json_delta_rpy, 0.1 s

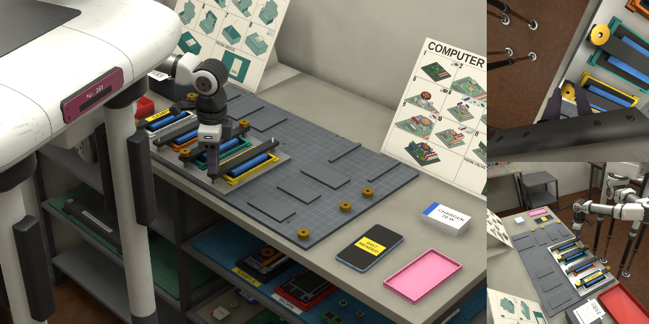R 537 -54 922, 0 0 -100, 92 39 0, 25. Base. Camera -774 -891 1929, 73 42 -54, 49 -87 -2

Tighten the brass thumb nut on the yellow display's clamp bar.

{"arm": {"grip": 0.36}}
